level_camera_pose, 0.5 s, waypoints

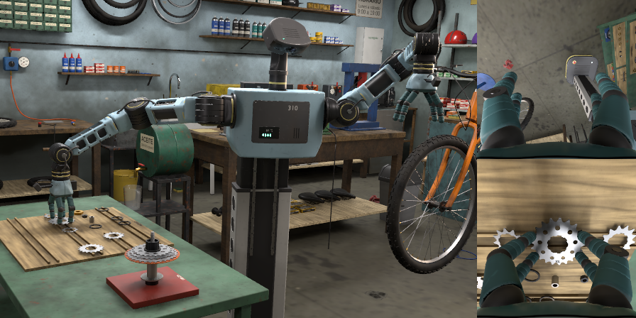R -585 554 1852, 0 100 0, -58 0 82, 60, tips 19 -37 131, 19 38 131, -19 39 131, -19 -38 131. L 558 150 1706, 0 100 0, -98 0 -19, 112, tips 19 66 131, 19 -66 131, -19 -66 131, -19 66 131. Base. Camera 595, 1 17 98, 100 -4 0
R354639713500600500442500582060t500500500i500500500m500500500r500500500 L639538676500600500402500481112t500500500i500500500m500500500r500500500 B500500500

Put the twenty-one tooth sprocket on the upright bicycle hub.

R383622676503600502443500582045t500515498i500477496m500478496r500523496 L640538676500600500402500481112
